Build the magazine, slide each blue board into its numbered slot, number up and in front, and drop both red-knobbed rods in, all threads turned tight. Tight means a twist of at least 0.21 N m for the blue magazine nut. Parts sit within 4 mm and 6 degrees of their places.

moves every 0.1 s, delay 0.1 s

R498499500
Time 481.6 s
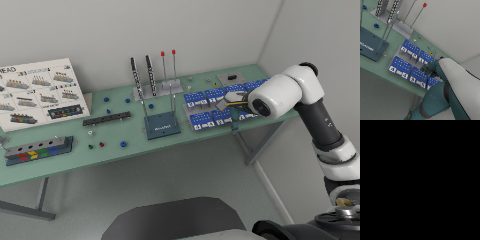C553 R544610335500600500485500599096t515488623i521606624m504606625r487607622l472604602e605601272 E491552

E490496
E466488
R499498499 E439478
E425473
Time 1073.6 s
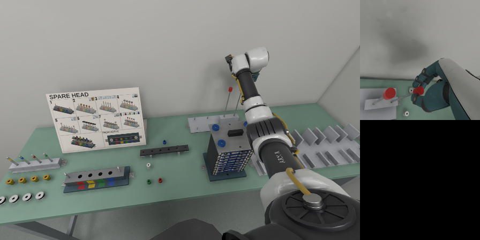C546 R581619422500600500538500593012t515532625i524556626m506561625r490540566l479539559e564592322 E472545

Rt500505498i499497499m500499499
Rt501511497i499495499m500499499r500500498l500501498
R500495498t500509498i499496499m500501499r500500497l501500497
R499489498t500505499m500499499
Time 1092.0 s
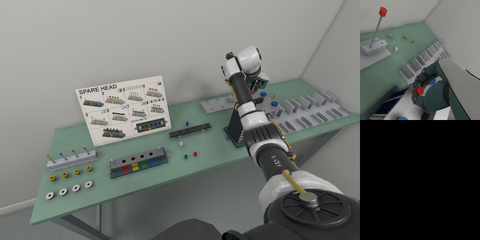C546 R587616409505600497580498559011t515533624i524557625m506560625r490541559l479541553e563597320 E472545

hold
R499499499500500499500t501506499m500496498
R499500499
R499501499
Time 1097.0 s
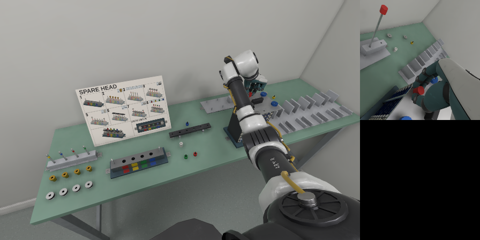C546 R586619409508600498580495559010t515533624i523557625m507560625r490543557l478542552e563599319 E472545

Rt500498500i500502500m500502500l500499501
Rt500495500i500504500m500504500
Rt500488500i501514499m500510499r500500502l500500502
Rt500485500i500515499m499512499
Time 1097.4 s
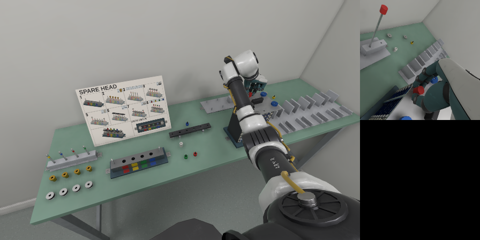C546 R586619409508600498580495559014t515533624i524560625m507564625r490542558l478541553e563599319 E472545

Rt500485501i500510500m500507500r500497504l501498503
Rt500487500m500501500r500498504l501498503
R499497498t500490501i500499501r500498504l501499503
R499491498i500499500l501499502
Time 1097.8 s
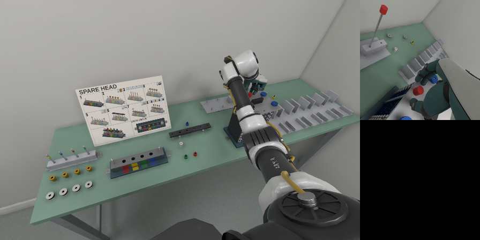C546 R586619409508600498580495559038t515520624i524572625m507572625r490540562l479539556e563599319 E472545

R499482498t500496501r500500502l500500502
R500472498t500505500r500500502l500500502
R503470496500497500500t500508500
R508473495500492501500
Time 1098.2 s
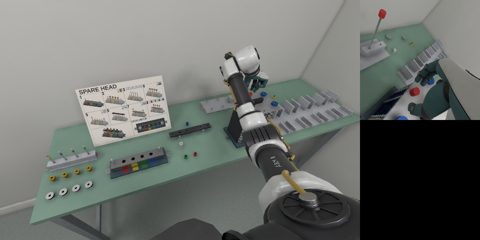C546 R586612409508600497580495560040t515516624i524571625m507571625r490540565l479539559e563596320 E472545

R517480491500487502500
R527485487500484503500t500502500
R530489485500484502500
R523491488500487502500
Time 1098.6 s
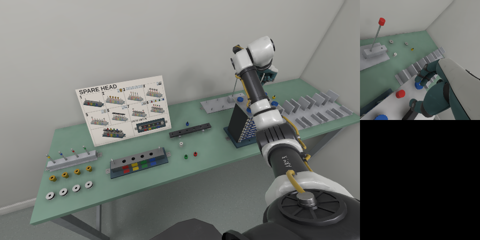C546 R594605405506600498568497573035t515522624i524571625m507571625r490540566l479539559e581592314 E472545

R511495492500492501500
hold
hold
R499498500
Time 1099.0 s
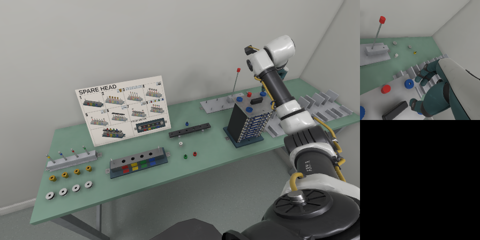C546 R598604403505600499561498579034t515522624i524571625m507571625r490540566l479539559e588589311 E472545

hold
hold
B504493505
B511481514
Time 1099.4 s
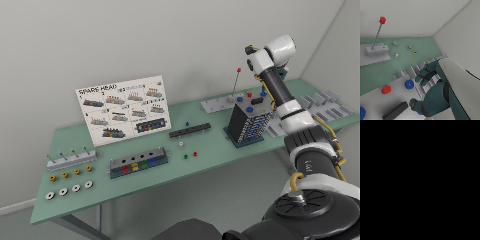C546 R598604404505600499561498579034t515522624i524571625m507571625r490540566l479539559e588589312 E472545

B519467524
B525458530
B530451535
B531449536
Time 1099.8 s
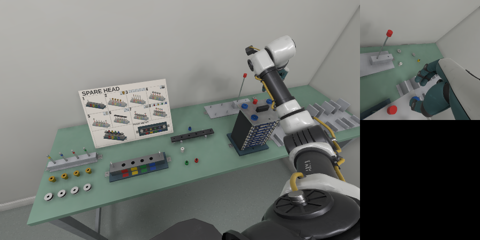C545 R599604405505600499561498579034t515522624i524571625m507571625r490540566l479539559e588590317 E472545

B528453533
R495493495501500500500 B524460528
B517471521
B509486512
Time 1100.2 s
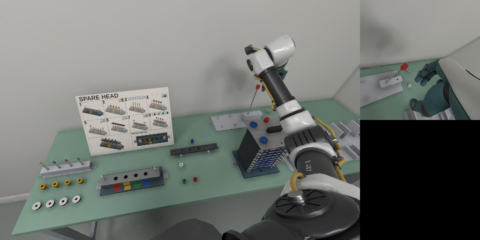C546 R597604403504600499561498579034t515522624i524571625m507571625r490540566l479539559e587589310 E472545

hold
hold
R499497496
hold
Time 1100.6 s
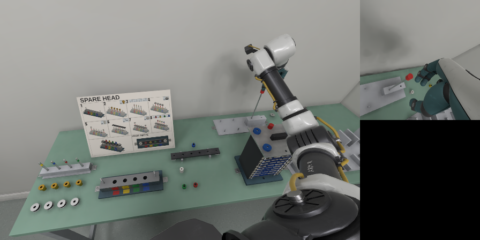C545 R598602403505600500561497579034t515522624i524571625m507571625r490540566l479539559e589589310 E472545

hold
hold
hold
hold
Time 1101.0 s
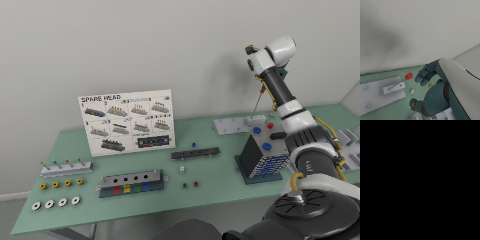C546 R598604403504600499561498579034t515522624i524571625m507571625r490540566l479539559e588589310 E472545

hold
hold
R500498499
R502499503500498500500
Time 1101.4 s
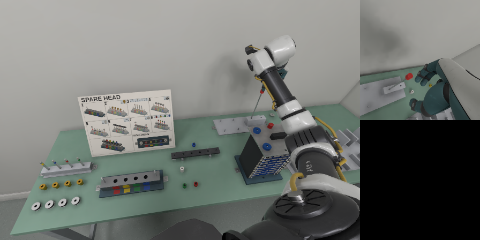C546 R598603404504600499561498579034t515522624i524571625m507571625r490540566l479539559e588589310 E472545

R503500508500496501500
R507502517500492501500
R510504524500489502500
R512509526501486502500
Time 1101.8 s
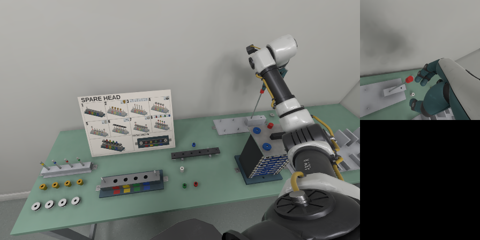C546 R600605408503600499555499583034t515522624i524571625m507571625r490540566l479539559e583588315 E472545

R511513524501485502500
R507512516501488501500
R503508508501491501500
R501503501
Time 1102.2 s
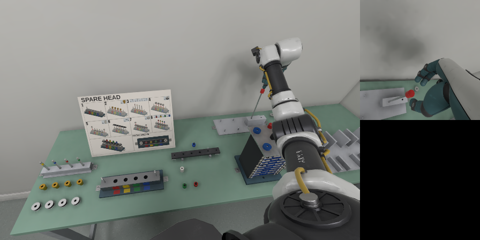C546 R604610417500600499540501592034t515522624i524571625m507571625r490540566l479539559e579585319 E472545

hold
hold
hold
hold
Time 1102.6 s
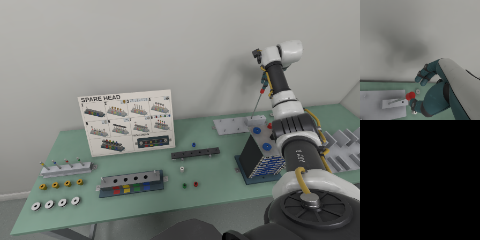C546 R604611417500600500537500593034t515522624i524571625m507571625r490540566l479539559e579585319 E472545

R500502496
R499506494
R500512494
R500515495
R499514496
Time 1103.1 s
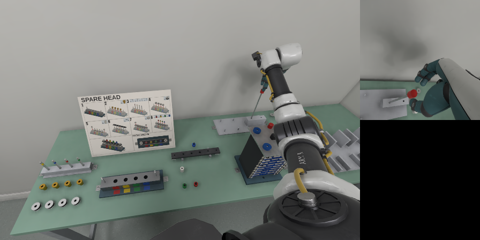C546 R605614416500600500537500593034t515522624i524571625m507571625r490540566l479539559e581587316 E472545

R499510497
R499505498
hold
hold
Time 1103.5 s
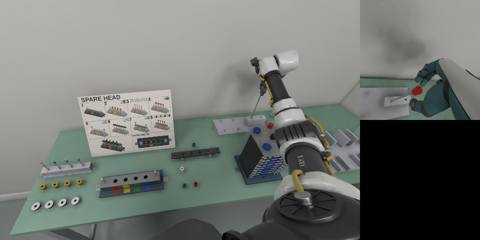C546 R605619416500600500537500593034t515522624i524571625m507571625r490540566l479539559e582589315 E472545

hold
Rt500505500i500495500m500496500
hold
Rt500505500m500496500
Rt500505500i500495500m500496500
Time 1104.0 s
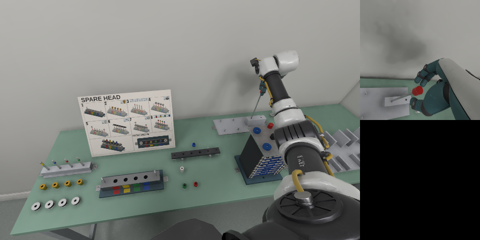C546 R605619416500600500537500593027t515526624i524567625m507568625r490540566l479539559e582589315 E472545

Rt500504500i500495500m500496500
Rt500504500i500495500m500496500
Rt500504500i500495500m500495500
Rt500505500i500495500m500496500
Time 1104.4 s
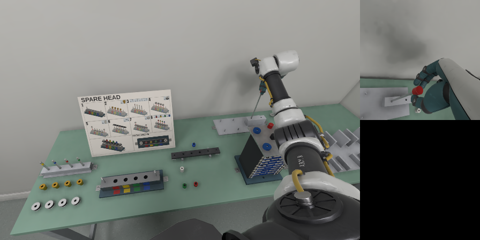C546 R605619416500600500537500593017t515531624i524562625m507563625r490540566l479539559e582589315 E472545

Rt500505500i500495500m500495500
Rt500499500i499500500m500495500
Rt500503499i499498499m500499500
Rt501508497i499496498m500499498r500501499l500500499
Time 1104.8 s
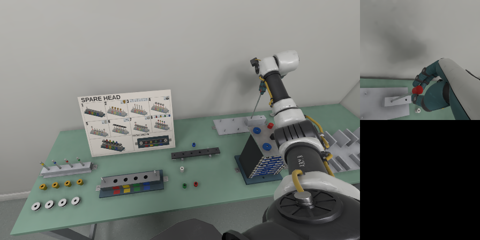C546 R605619416500600500537500593013t515531625i524559626m507559626r490540566l479539559e582589315 E472545

Rt501510497m500500499r500500497l501500497
Rm500498499
R499495498t501507498r500500497
R499490498r500500497l500500498
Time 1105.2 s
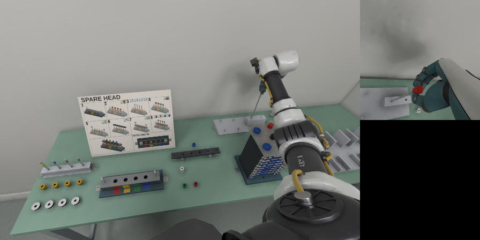C546 R605619416500600500537500593011t515533624i524559625m507560625r491540563l479539557e582589315 E472545

R499480498i499495499l500500498
R499471498t501507498m499497499r500500497l500500498
R499464498l500501498
R499461498t501508498
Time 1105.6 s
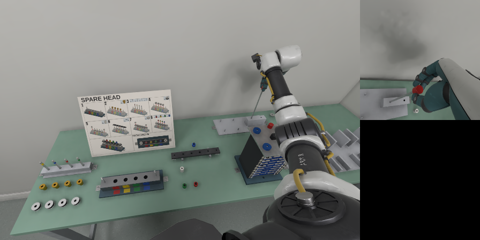C546 R604611416500600500537500593011t515533624i524559626m506560625r491540560l479539554e581585317 E472545

R499459498t501509497i499495498m500496498r499501498l500501498
R499458497
R499464497i499494498l500501498
R499474498t501509498r500501499
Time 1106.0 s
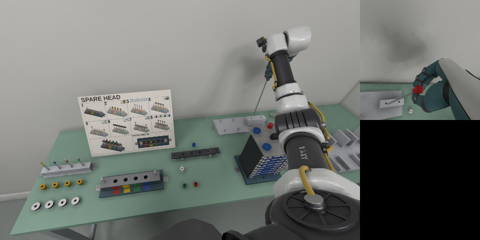C546 R604596416500600500537500593010t515534624i524559625m506559625r490541558l479540552e579579321 E472545

R499484498
hold
Rm500497499r500501499l500501500
hold
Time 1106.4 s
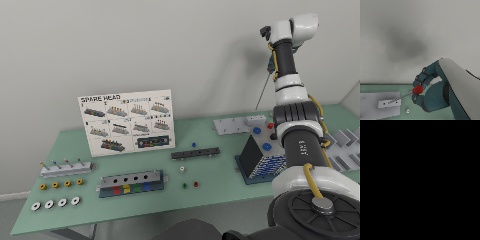C546 R604591416500600500537500593010t515534624i524559625m506559625r490541557l478541551e578577323 E472545

hold
B498501499
B490504496
B478510491
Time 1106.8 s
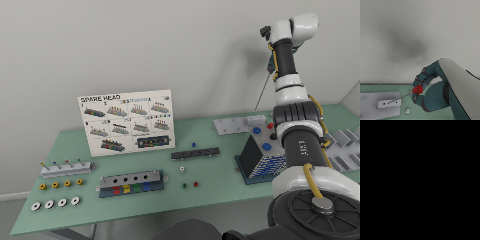C546 R604591416500600500537500593010t515534624i524559626m506559625r490542557l478542551e578577321 E472545

R501495493 B467515487
B458520483
B450524480
B444527477
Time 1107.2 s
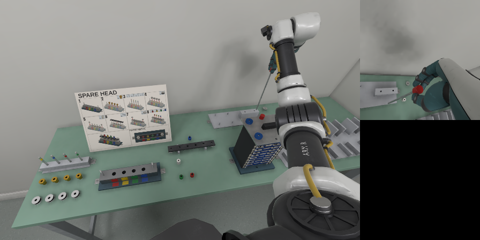C546 R605590415500600500537500593010t515534624i524559626m506559625r490542556l478542551e580577317 E472545

B440528475
B441528475
B441528476
B446526478
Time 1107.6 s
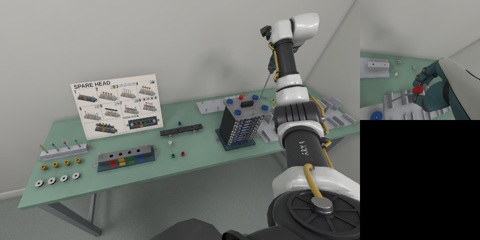C546 R604591416500600500537500593010t515534624i524559626m506559625r490542556l478542551e578577319 E472545

B452523480
B460519483
B469514487
B480509492
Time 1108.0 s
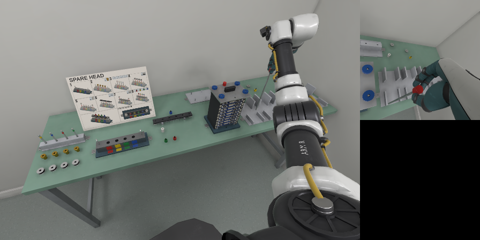C545 R605590417500600500537500593010t515534624i524559626m506559625r490542556l478542551e578577323 E472545

B491504496
hold
hold
hold
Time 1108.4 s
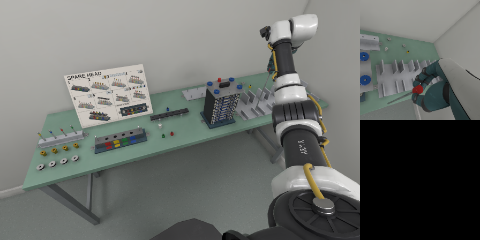C545 R605591417500600500537500593010t515534624i524559626m506559625r490542556l478542551e577577324 E472545

hold
hold
hold
hold
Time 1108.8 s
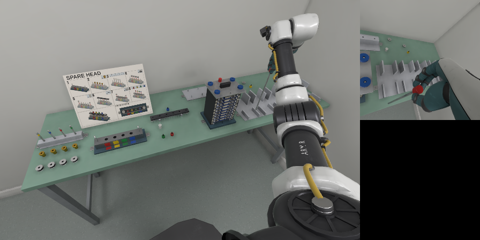C546 R605591416500600500537500593010t515534624i524559626m506559625r490542556l478542551e578577323 E472545

hold
R496494498500498500500
R493488496500496500500
R487478493500491500500
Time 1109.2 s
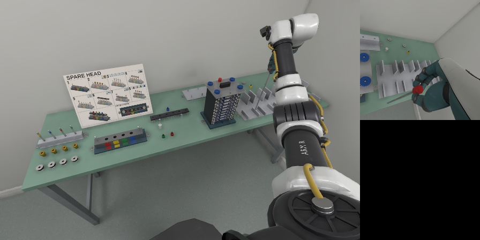C546 R604590416500600500536500593010t515534624i524559626m506559625r490542556l478542551e578577323 E472545

R480469491500487500500
R474460490500484500500
R469455490500482500500
R465454491500481500500
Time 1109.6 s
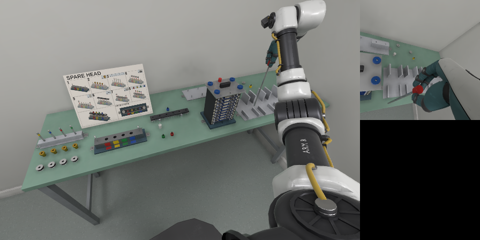C546 R596578413500600500519500598010t515534624i524559626m506559625r490542556l478542551e576573325 E472545

R464455493500481500500
R461458497500480500500
R459463500500480500500
R457473504500481500500
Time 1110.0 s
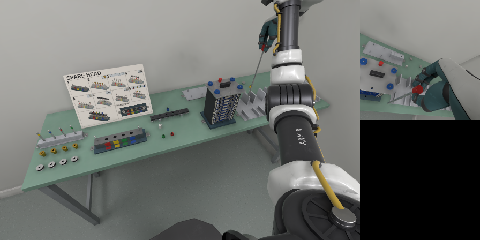C546 R581561412500600500491500600010t515534624i524559626m506559625r490542556l478542551e565563331 E472545

R459484507500483500500
R468497507500487501500
R478505506500491501500
R490510503
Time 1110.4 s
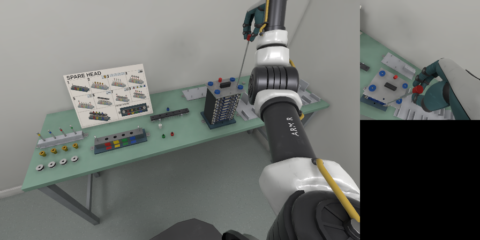C546 R567557415500600500470500596010t515534624i524559626m506559625r490542556l478542551e557558334 E472545

R496511500
R499507497
hold
hold
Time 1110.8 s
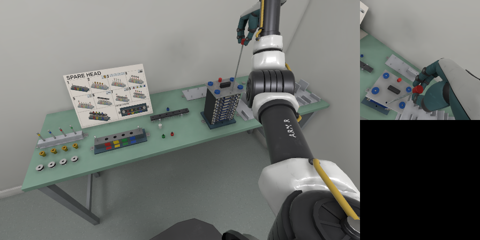C546 R565561415500600500468500595010t515534624i524559626m506559625r490542556l478542551e558561333 E472545

hold
hold
hold
R499499499
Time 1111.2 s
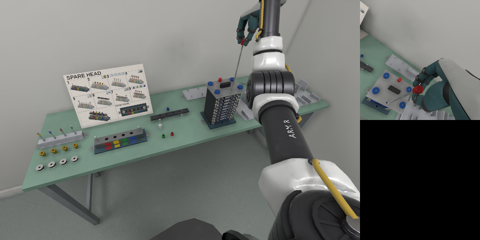C546 R565561415500600500468500595010t515534624i524559626m506559625r490542556l478542551e558561333 E472545

R498500499
R497501499
hold
R498500498
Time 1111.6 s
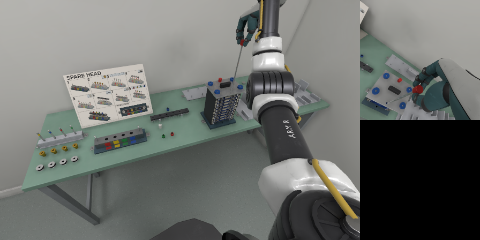C546 R565562416500600500468500595010t515534624i524559626m506559625r490542556l478542551e558562333 E472545

hold
hold
hold
R499498497
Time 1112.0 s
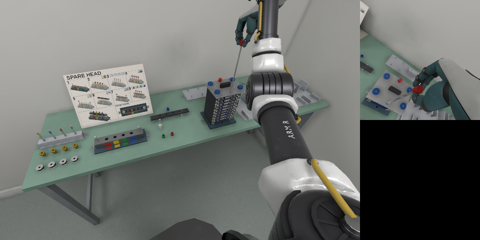C546 R564562416500600500468500595010t515534624i524559626m506559625r490542556l478542551e558562333 E472545

R499499497
R499500497
R499501497
R499501498
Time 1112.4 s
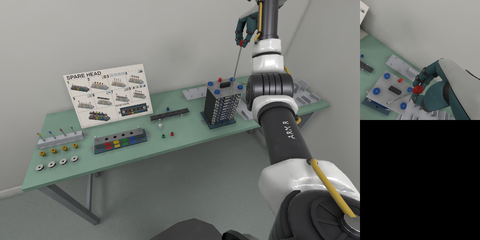C546 R564562416500600500468500595010t515534624i524559626m506559625r490542556l478542551e558563333 E472545

R499501498
R500500498t500509498m500496498r500501499
R500500498
hold
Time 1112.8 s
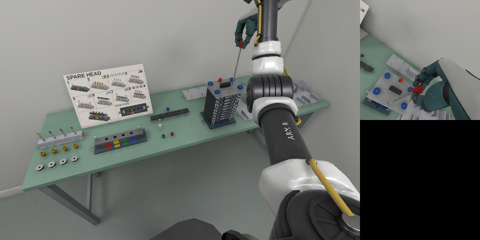C546 R564564416500600500468500595010t515534624i524559625m506559625r490542556l478542551e559564333 E472545

Rt500507498m500497499
R499498497t501506498i499495498m500498499r500500501
hold
Ri499496499l501499501
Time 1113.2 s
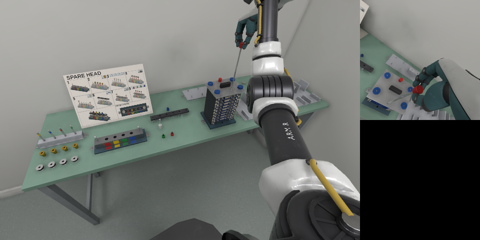C546 R564564416500600500468500595011t514533625i524558625m506559625r490543556l478542551e559564333 E472545

R500500498r500500501
R500504498
R501508498
R502510498500500501500
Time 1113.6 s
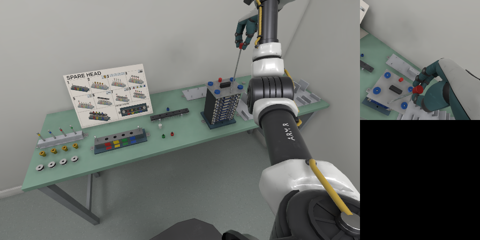C546 R564565416500600500468500595011t514533624i524559626m506560625r490543557l479541552e560566332 E472545

R502515498
R501522498
R501530498
R500534498i499495498m500497499
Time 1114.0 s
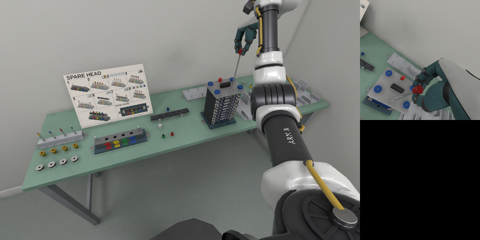C546 R565573416499600500468500595011t514533624i524559626m506560625r490543558l479541552e564573330 E472545

R500535497t502507498
R499532497
R499529497t502508498r499500499
R499526498t501508498
